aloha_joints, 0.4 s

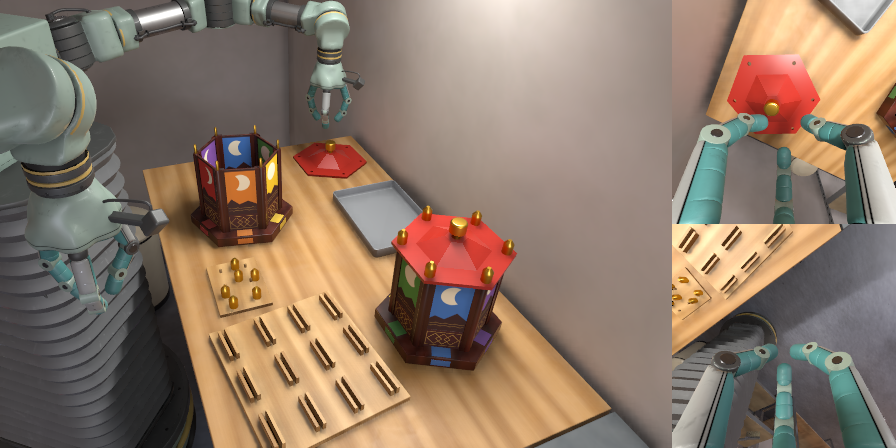R joints 117 50 -101 98 -113 122 -61, 480 -296 280, 0 0 -100, -40 -92 0, 17, tips 0 -17 146, 14 8 147, -14 9 146. L joints 101 64 -105 69 -117 105 -108, 508 542 136, 0 0 -100, 20 -98 0, 43, tips 0 30 147, 25 -15 147, -25 -15 147. Torso joints 352. Base. Camera 849 -642 713, -20 78 -60, 96 28 4
[1.770, 1.113, -1.840, 1.198, -2.035, 1.840, -1.885, 0.31, 0.000, 0.030, 0.147, 0.025, -0.015, 0.147, -0.025, -0.015, 0.147, 2.050, 0.879, -1.754, 1.713, -1.978, 2.124, -1.065, 0.12, 0.000, -0.017, 0.146, 0.014, 0.008, 0.147, -0.014, 0.009, 0.146, 0.352, 0.000, 0.000, 0.000]

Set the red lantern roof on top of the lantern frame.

[1.680, 1.100, -1.822, 1.096, -1.996, 1.749, -1.913, 0.31, 0.000, 0.030, 0.147, 0.026, -0.015, 0.147, -0.026, -0.015, 0.147, 2.051, 0.879, -1.755, 1.714, -1.978, 2.124, -1.065, 0.12, 0.000, -0.017, 0.146, 0.014, 0.008, 0.147, -0.014, 0.009, 0.146, 0.352, 0.000, 0.000, -0.001]
